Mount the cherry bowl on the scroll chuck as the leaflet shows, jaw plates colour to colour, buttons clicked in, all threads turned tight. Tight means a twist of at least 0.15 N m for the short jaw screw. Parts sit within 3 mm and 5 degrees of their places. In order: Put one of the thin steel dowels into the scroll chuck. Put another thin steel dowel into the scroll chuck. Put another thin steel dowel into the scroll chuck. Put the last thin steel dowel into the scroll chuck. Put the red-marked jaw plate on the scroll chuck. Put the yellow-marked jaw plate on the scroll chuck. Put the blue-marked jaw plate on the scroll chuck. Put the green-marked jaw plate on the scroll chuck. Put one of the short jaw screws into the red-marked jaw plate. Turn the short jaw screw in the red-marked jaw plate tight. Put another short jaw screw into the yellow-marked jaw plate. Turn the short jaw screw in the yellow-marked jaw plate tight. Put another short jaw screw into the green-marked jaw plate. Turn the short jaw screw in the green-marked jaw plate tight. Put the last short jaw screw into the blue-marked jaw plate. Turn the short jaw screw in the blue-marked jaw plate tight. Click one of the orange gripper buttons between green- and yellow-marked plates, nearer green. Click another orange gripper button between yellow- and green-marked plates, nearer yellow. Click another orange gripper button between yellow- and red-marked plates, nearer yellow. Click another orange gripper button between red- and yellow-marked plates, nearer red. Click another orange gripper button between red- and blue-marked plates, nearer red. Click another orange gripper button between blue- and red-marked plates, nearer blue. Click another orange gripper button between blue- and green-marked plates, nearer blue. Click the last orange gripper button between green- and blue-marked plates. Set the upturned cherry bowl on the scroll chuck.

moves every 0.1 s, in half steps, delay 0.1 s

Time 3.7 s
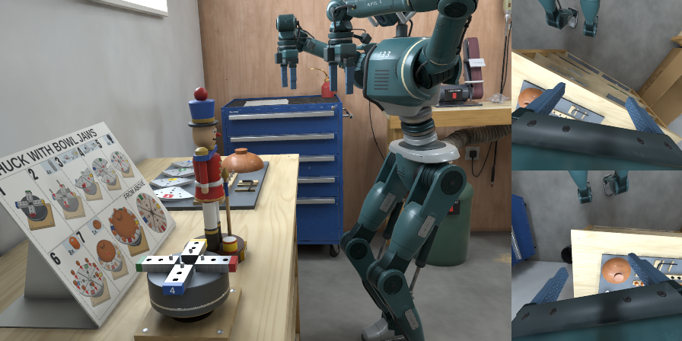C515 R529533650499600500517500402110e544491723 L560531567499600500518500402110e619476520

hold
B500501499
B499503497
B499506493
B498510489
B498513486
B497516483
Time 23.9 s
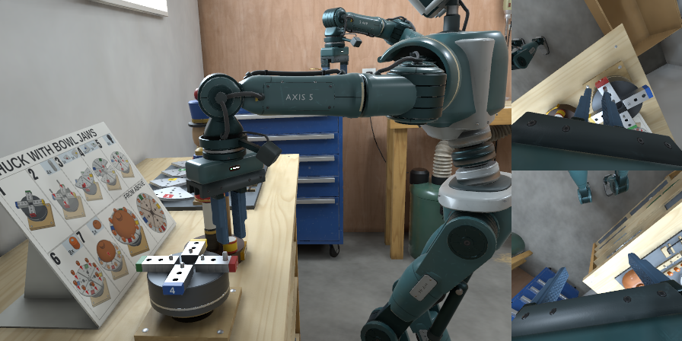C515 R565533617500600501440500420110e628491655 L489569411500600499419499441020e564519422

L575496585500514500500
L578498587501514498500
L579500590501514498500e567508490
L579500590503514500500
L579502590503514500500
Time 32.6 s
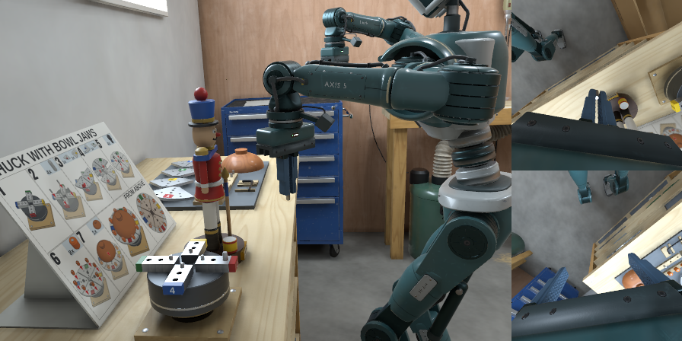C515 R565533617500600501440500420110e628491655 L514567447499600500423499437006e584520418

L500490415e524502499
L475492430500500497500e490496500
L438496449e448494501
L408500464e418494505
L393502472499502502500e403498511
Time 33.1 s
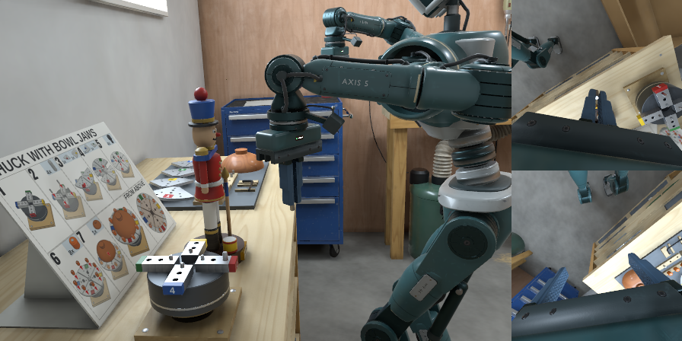C515 R565533617500600501440500420110e628491655 L507565430500600501423501437006e578520419

L388502476
L388502476
L390504477
L403506480
L422510485
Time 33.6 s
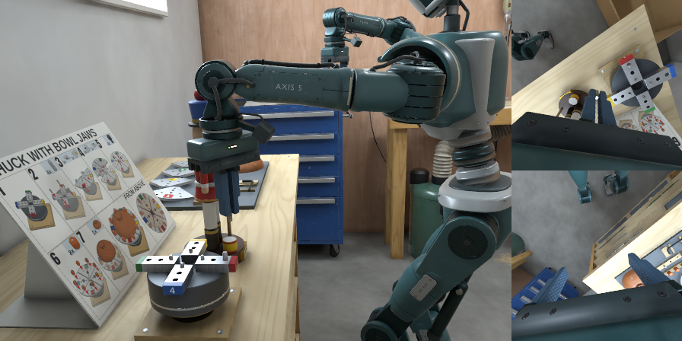C515 R565533617500600501440500420110e628491655 L480565424500600501422501437006e552519426

L451518491
L474526497
L491524498
L497516500
L499508502
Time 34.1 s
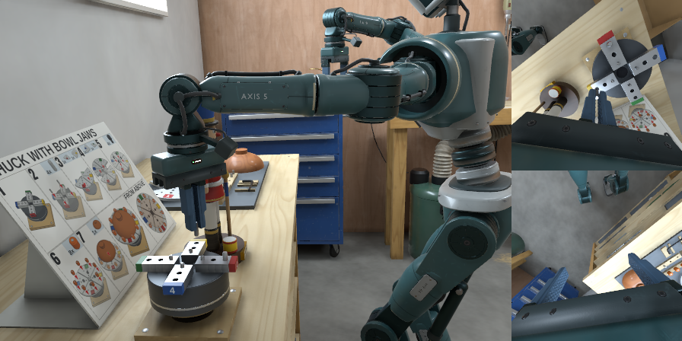C515 R565533617500600501440500420110e628491655 L471571422499600500422500437006e546519429

hold
hold
L500500500
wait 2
L500502500
L499504502
L499506502
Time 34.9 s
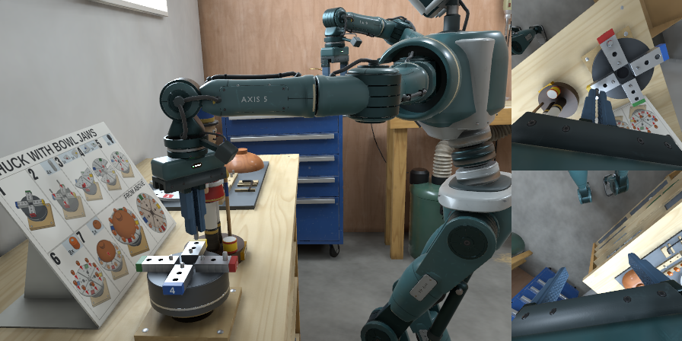C515 R565533617500600501440500420110e628491655 L471572422499600500422500437006e546519429

L499506502
L500508500
L500508500
L500512500
L500514500
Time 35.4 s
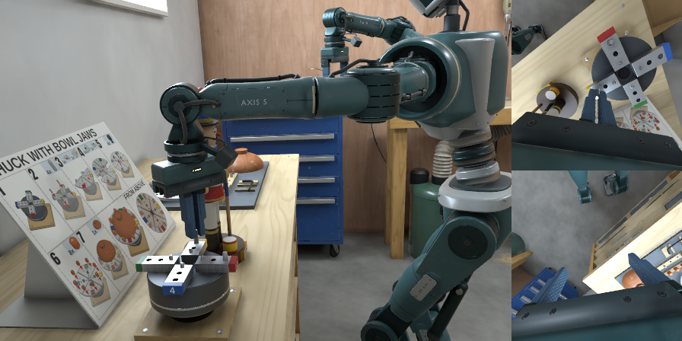C515 R565533617500600501440500420110e628491655 L470573422499600500422500437006e546519430

L500514500
L500510500
hold
L500502500
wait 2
L500502500500500500510
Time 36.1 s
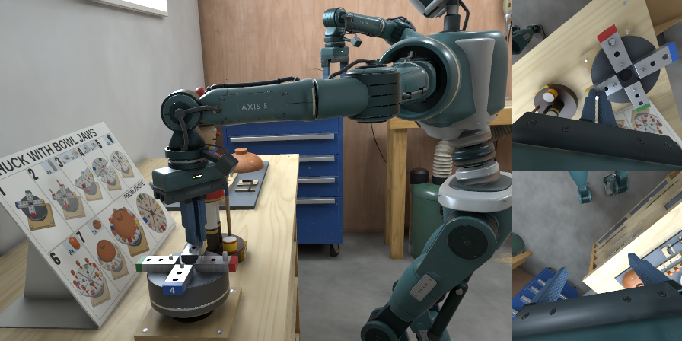C515 R565533617500600501440500420110e628491655 L470576422499600500422499437006e546519430

hold
hold
hold
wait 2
L500482500
L503468500500500500504
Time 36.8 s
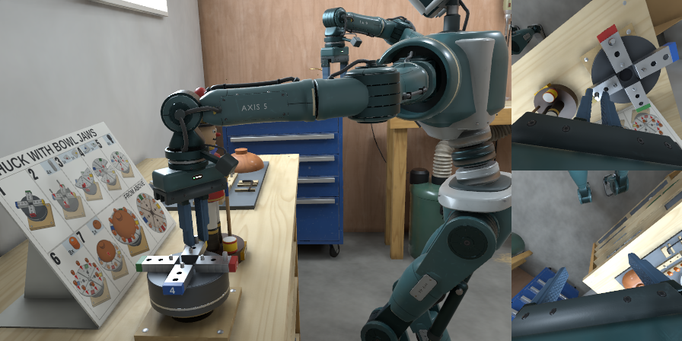C515 R565533617500600501440500420110e628491655 L470575422499600500422500437016e546519430

L517466504
L538476508
L565484515
L590490519e586500462
L605494524e600504463
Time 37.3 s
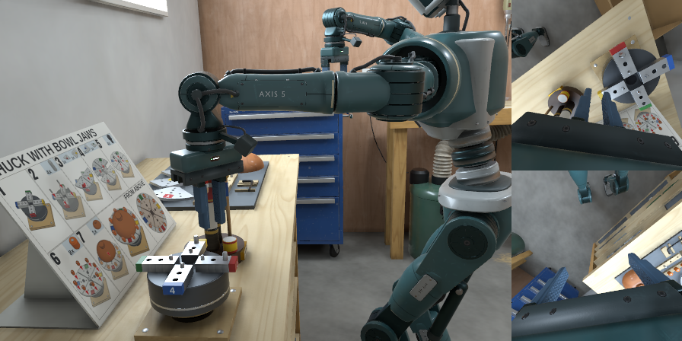C515 R565533617500600501440500420110e628491655 L483569425499600500422499437020e558518423

L611498526e605506470
L611500526
L608502526
L596500534
L574502545
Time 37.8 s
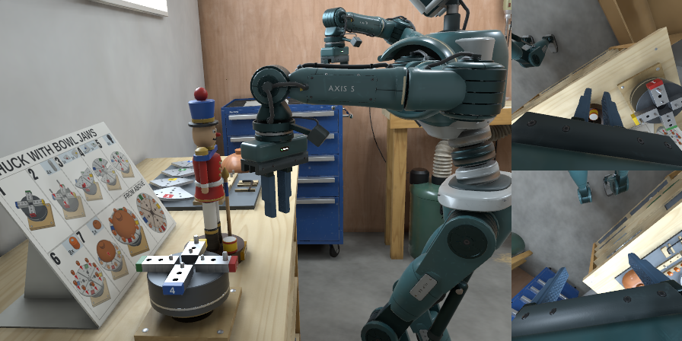C515 R565533617500600501440500420110e628491655 L512568433499600500422499437020e584519418

L541506564e520502501
L510508583e482506500
L486510599e448504501
L476510605e429500504
L472512607e418500508
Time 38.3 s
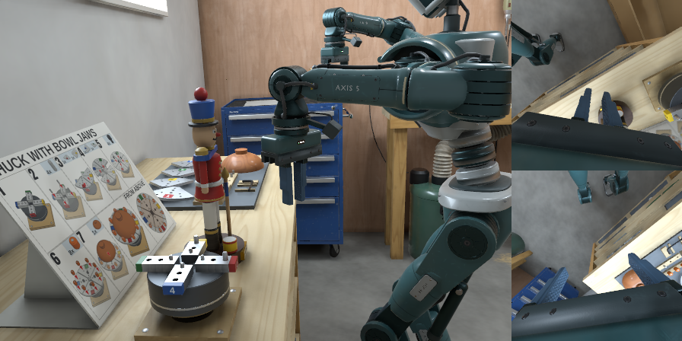C515 R565533617500600501440500420110e628491655 L513570454499600500422499437020e579519419

L471512608e412504513
L469510607
L469510607
L470510610
L471512608
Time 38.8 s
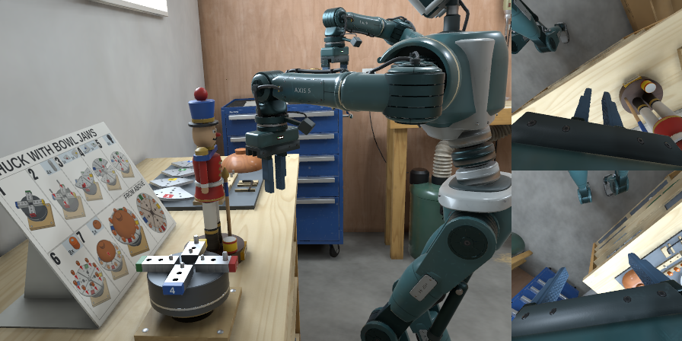C515 R565533617500600501440500420110e628491655 L505573482499600500422500437020e554520425

L471512608
L471512608
L471510608502502501500
L469510607
L469510607
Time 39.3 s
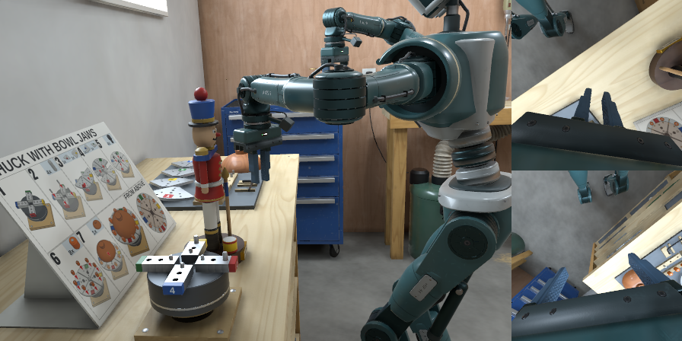C515 R565533617500600501440500420110e628491655 L497576510499600501422500438020e530521442

L469510607e428504588
L471510608e437502593
L471510608e444502597
L472512607
L472512607
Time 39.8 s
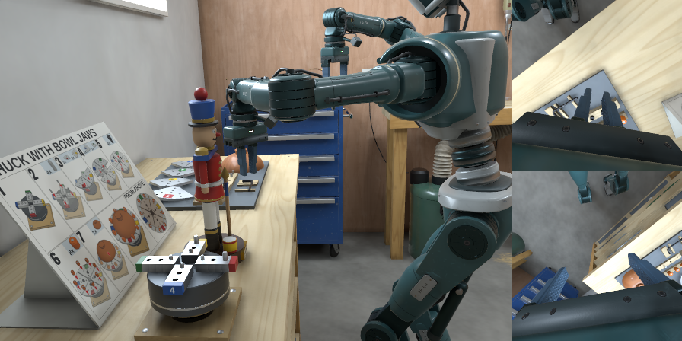C515 R565533617500600501440500420110e628491655 L489579538499600501422500438020e514523467

L471510608
L471510608
L471510608
L469512607
L471510605
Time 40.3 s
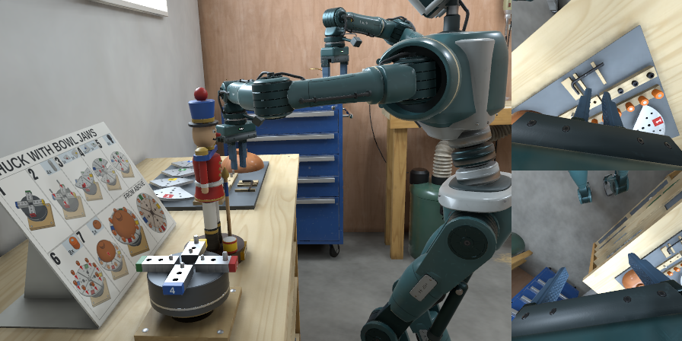C515 R565533617500600501440500420110e628491655 L482581566500600500422500438020e508525495

L470510602e510500617
L475510591e518496605
L479510573502502501500
L485518544
L492526522
